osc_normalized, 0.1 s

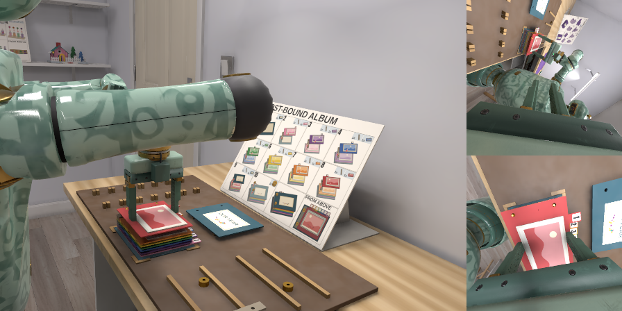R 400 -5 70, 0 0 -100, 100 1 0, 83. L 422 320 221, -20 -95 -25, 19 -28 94, 22. Camera 111 -741 401, 53 81 -25, 84 -54 5

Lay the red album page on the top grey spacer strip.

[-0.003, 0.000, -0.030, 0.000, 0.000, 0.000, -0.32, 0.000, 0.000, 0.000, 0.000, 0.000, 0.000, 0.59]
